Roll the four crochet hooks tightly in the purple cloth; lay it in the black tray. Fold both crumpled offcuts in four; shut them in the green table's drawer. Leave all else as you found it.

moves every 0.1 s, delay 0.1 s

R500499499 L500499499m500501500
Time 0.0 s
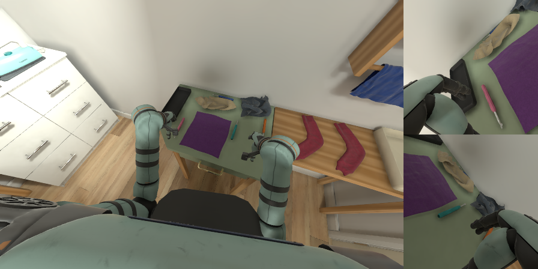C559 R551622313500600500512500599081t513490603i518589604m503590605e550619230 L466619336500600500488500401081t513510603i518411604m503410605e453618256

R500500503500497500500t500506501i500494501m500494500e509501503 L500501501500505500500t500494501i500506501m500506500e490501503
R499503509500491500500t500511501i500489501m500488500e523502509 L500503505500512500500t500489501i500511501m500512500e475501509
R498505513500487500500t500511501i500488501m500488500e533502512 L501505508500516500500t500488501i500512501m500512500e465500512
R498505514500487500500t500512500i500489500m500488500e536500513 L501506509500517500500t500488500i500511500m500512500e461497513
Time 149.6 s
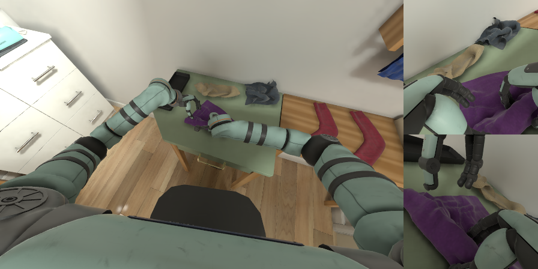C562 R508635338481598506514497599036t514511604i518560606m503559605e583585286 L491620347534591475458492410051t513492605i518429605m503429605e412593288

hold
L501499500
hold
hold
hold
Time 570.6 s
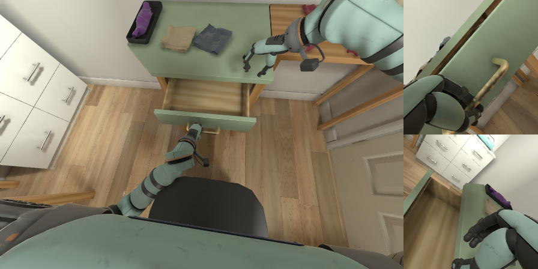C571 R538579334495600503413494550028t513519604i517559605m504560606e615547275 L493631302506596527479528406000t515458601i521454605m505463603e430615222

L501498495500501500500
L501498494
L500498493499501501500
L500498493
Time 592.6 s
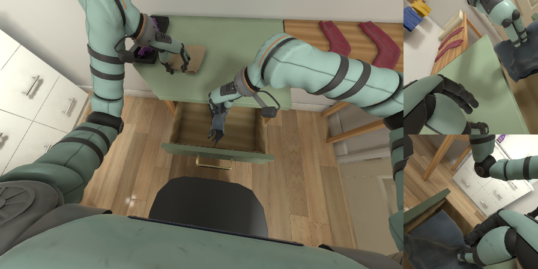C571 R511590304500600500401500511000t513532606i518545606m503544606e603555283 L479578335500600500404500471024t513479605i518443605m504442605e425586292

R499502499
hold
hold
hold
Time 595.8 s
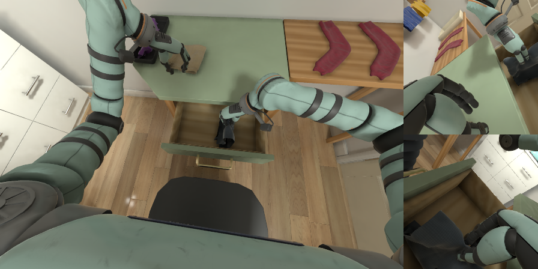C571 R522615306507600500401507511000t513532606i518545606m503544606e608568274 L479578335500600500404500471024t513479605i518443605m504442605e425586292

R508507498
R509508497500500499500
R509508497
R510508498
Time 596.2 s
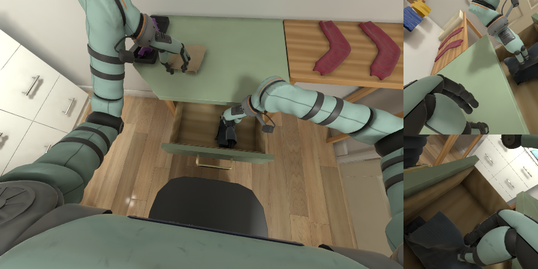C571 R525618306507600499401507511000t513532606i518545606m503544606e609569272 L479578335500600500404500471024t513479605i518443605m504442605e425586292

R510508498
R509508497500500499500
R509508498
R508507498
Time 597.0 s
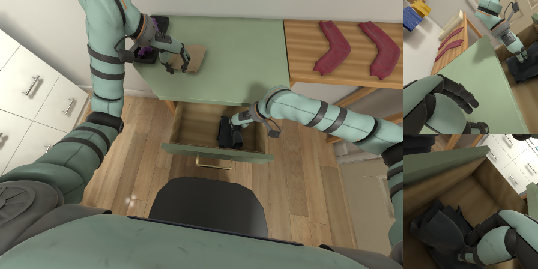C571 R533626305509600499401509511000t513532606i518545606m503544606e613571267 L479578335500600500404500471024t513479605i518443605m504442605e425587292

R507506498
R508506498
R508507497500500499500
R507507497
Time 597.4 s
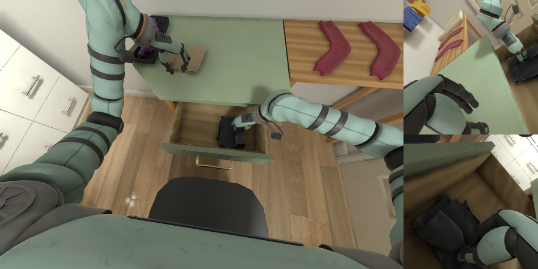C571 R536629304509600499401509511000t513532606i518545606m503544606e615572264 L479578335500600500404500471024t513479605i518443605m504442605e425586292

R506505498
R504502499
hold
R500499499
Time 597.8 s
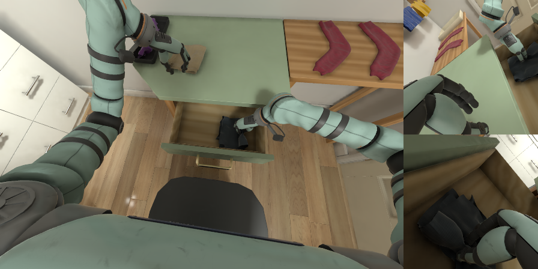C571 R539632304510599499401510511000t513532606i518545606m503544606e616572262 L479578335500600500404500471024t513479605i518443605m504442605e425587292

hold
Rt501517494
Rt501510496i499495498m501499498
Rt500497498i499507499m501509499
Rt500487499i499515500m501513500
Rt500485499i500515499m500513499
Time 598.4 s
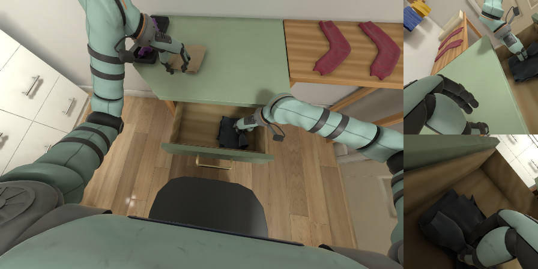C571 R539632304510599499401510511004t513531604i518547605m504549605e616572262 L479578335500600500404500471024t513479605i518443605m504442605e425587292

Rt500488500m500510500
Rt500495500
hold
R500498499
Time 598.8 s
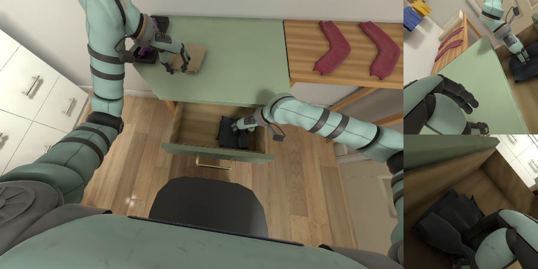C571 R539632304510599499401510511030t513518604i518561605m504561605e616572262 L479578335500600500404500471024t513479605i518443605m504442605e425587292

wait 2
R501497499
hold
R501497499
R501496499
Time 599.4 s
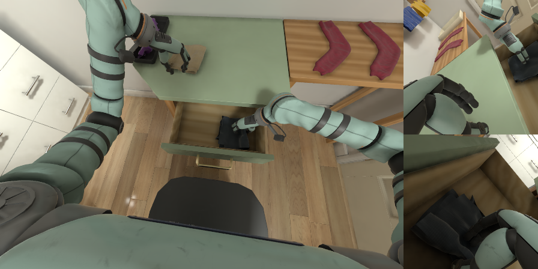C571 R539631303510599499401510511031t513518605i518561605m504561605e616572262 L479578335500600500404500471024t513479605i518443605m504442605e425587292

R501496499
R501497499
R501497499
R500495499
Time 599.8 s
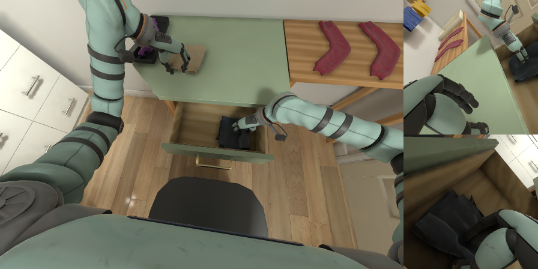C571 R540631303510599499401510511031t513518605i518561605m504561605e617571262 L479578335500600500404500471024t513479605i518443605m504442605e425587292

R498491499
R496487498500500501500
R496484498500500502500
R496484498
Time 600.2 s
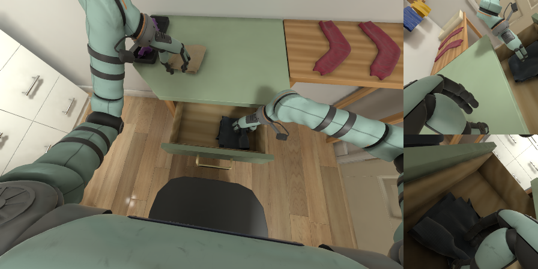C571 R539627303510600499401510511031t513518605i518561605m504561605e617570262 L479578335500600500404500471024t513479605i518443605m504442605e425586292

R496484498500500501500
R496485498500500502500
R497490499
hold
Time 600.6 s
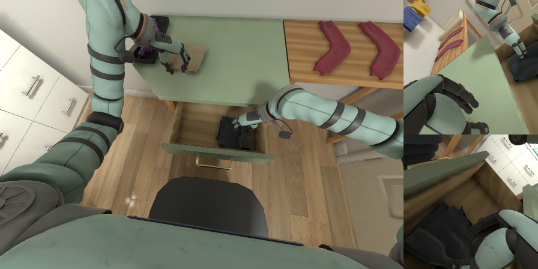C571 R538621303507600499401507511031t513518605i518561605m504561605e618567263 L479578335500600500404500471024t513479605i518443605m504442605e425587292

hold
hold
hold
R499500499501507500500t500504500i500499500m500497500
R499500499501513500500t500506500i500496500m500495500
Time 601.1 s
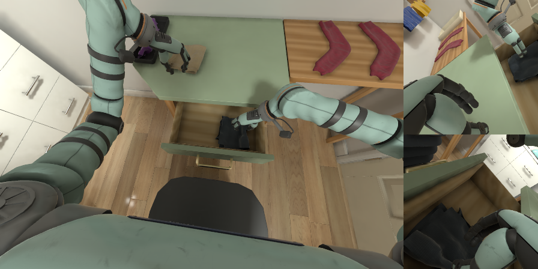C571 R537620303507600499401507511031t513518605i518561605m504561605e618567263 L479578335500600500404500471024t513479605i518443605m504442605e425586292

R499500499501515501500m500495500
R500501499501516501500t500504500i500497500m500495500
R499501499500516500500i500497500
R499501500500516500500i500497500
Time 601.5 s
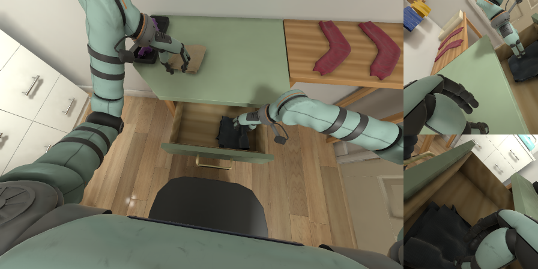C571 R537621303506600499406506532020t513523605i518557605m504556605e619568260 L479578335500600500404500471024t513479605i518443605m504442605e425587292

R499501500501516500500t500503499i500499500
R499501499501516501500t500507498i500497499m500497499
R499500499501516501500t499500500i500501500m499500500
R499500499501516500500t500502500i500499500m500499500
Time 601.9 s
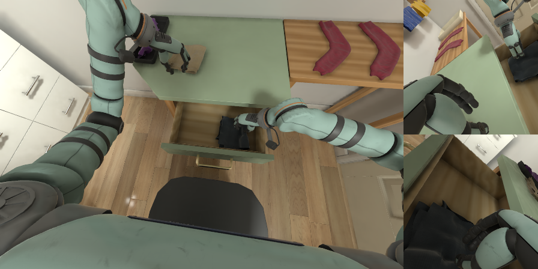C571 R537622303505600498416505554015t513527604i518555605m504553605e619571258 L479578335500600500404500471024t513479605i518443605m504442605e425586292

R499501499501515500500t501505499i500497500m500498500
R499501499501515500500t500498500i500499500m500501500e494516493
R499501499501516500500t500496501i500500501
R499501499501516500500
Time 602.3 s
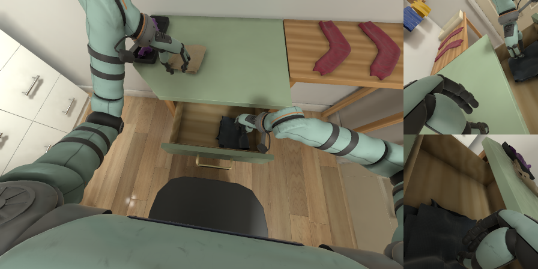C571 R536623303504600498431504573010t513530603i518553605m503552605e618577255 L479578335500600500404500471024t513479605i518443605m504442605e425587292

R499501499501516500500
R499501499501515501500
R499501499501515501500
R499500499501516500500
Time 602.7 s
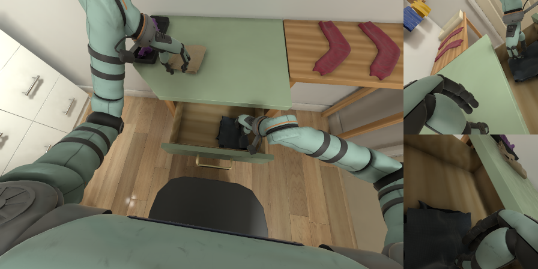C571 R536624303502600498451503587016t513525605i518554606m503554605e615583253 L479578335500600500404500471024t513479605i518443605m504442605e425587292

R499501499501516500500
R499501499501515500500
R499501499501516500500
R499500499501516500500
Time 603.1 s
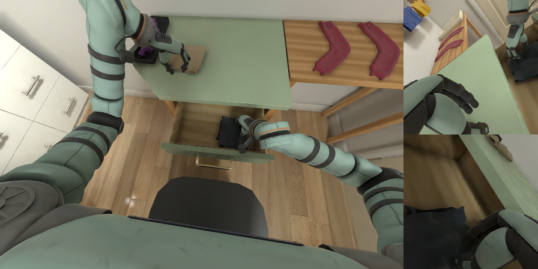C571 R536625303501600499473501596016t513525605i518554606m503554605e610590251 L479578335500600500404500471024t513479605i518443605m504442605e425587292

R499501499500515500500e486513499
R499501499500515500500
R499501499501516500500
R499502499501515500500
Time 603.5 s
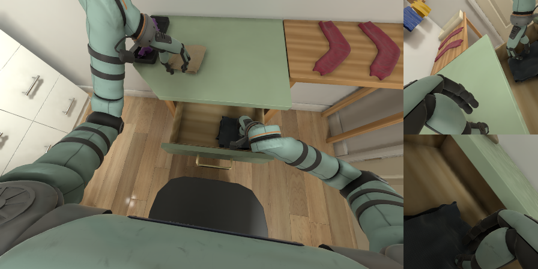C571 R536626303501600499497501600016t513525605i518554606m503554605e603596249 L479578335500600500404500471024t513479605i518443605m504442605e425587292

R499505500501509500500
R498509499
R498511499
R498511500
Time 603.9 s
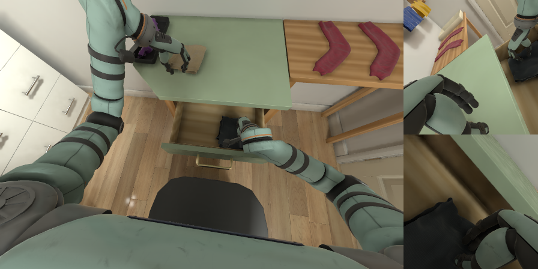C571 R535629303500600500511500599016t513525605i518554606m503554605e598601247 L479578335500600500404500471024t513479605i518443605m504442605e425587292

R498506500
R499501499
hold
hold
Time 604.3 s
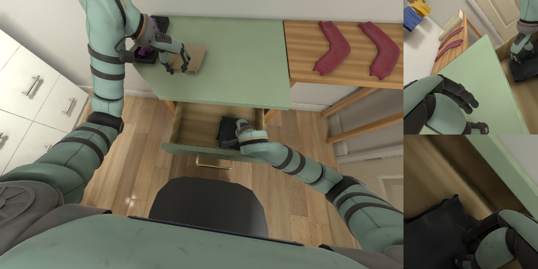C571 R534633303500600500511500599016t513525605i518554606m503554605e598601247 L479578335500600500404500471024t513479605i518443605m504442605e425587292

R503500499
R506502499e508495501
R507502499e509494501
R507500498
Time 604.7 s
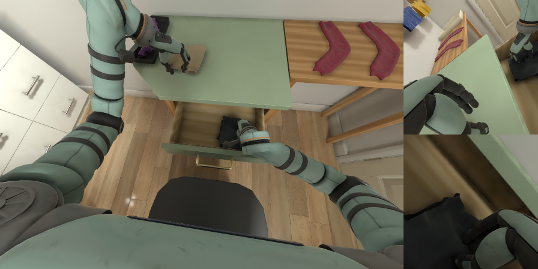C571 R536633303500600500511500599016t513525605i518554606m503554605e600600246 L479578335500600500404500471024t513479605i518443605m504442605e425587292

R508499498
R507499498
R507500498m500500501
R508500499
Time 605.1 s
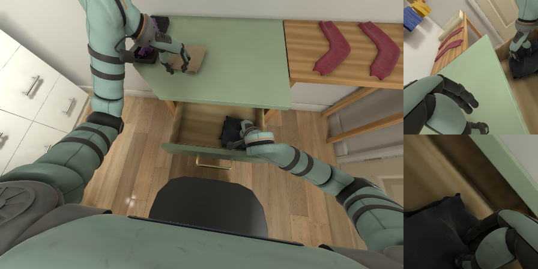C571 R539634303500600500511500599016t513525605i518554606m503554605e603599245 L479578335500600500404500471024t513479605i518443605m504442605e425587292

R508499499
R507499498
hold
R501499499m501501500
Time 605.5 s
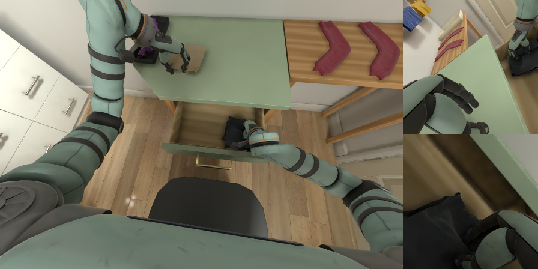C571 R542634302500600500511500599016t513525605i518554606m503553606e606597244 L479578336500600500404500471024t513479605i518443605m504442605e425587292

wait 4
R500499500m499500500
hold
Rm499500499
Ri499500499
hold
hold
Rt500501499
Ri501500501m500500501
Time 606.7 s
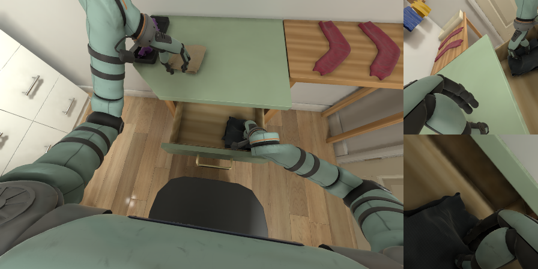C571 R542634302500600500511500599016t513525605i517553605m503554605e606597244 L479578335500600500404500471024t513479605i518443605m504442605e425587292

R500500499
R500501499t500501500i500501500m500501500
R498500500t500506499i500498499m500499499
R496500500t500508498i500496498m500498499
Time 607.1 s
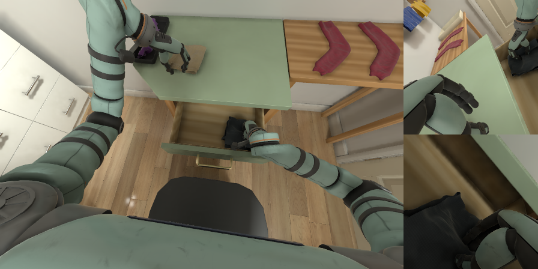C570 R542634303500600500511500599015t513526604i518553605m503554605e606597244 L479578336500600500404500471024t513479605i518443605m504442605e425587292

R494500500t501508498i500496499
R493500500t501504499i500498500
R494499500
R494499499t500500501
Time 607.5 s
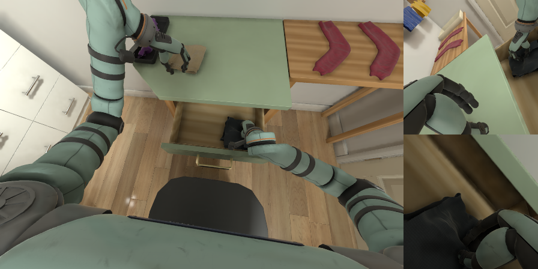C570 R540634303500600500511500599007t513532603i518551604m503552604e604598244 L479578336500600500404500471024t513479605i518443605m504442605e425587292

R494500500t500499501i500501500m500500501
R494500500t500498501
R493499500
R493499500i500501501e496501506
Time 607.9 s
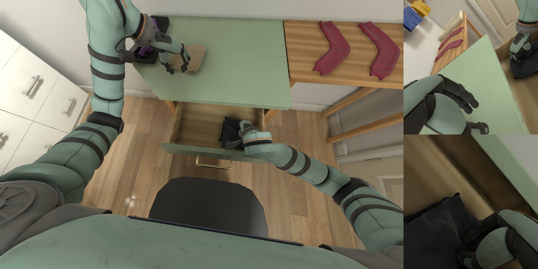C570 R537634303500600500511500599008t512531604i518551604m503552605e601600245 L479578336500600500404500471024t513479605i518443605m504442605e425587292

R496495499t500498501
R499488499
R501484499
R501483499t500496500i500502500m500502500
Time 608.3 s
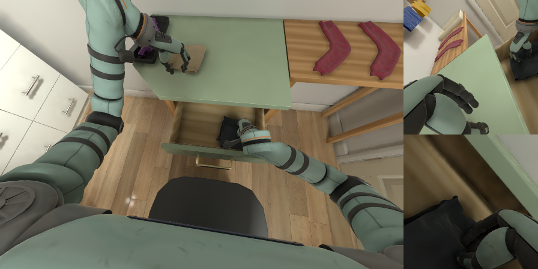C571 R536631303500600500511500599011t512529604i518552605m503552605e600600246 L479578335500600500404500471024t513479605i518443605m504442605e425586292

R505486499
R511491498
R515494497
R516496497e516489497
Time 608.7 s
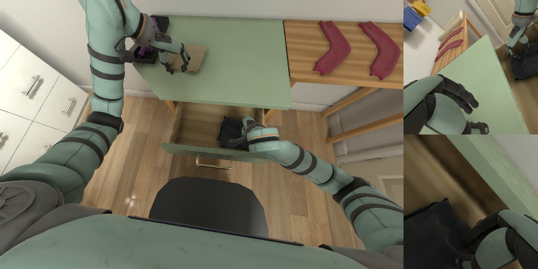C571 R540627303500600500511500599016t512525604i518554605m503554605e601599246 L479578335500600500404500471024t513479605i518443605m504442605e425586292

R511497498
R505498499
hold
hold
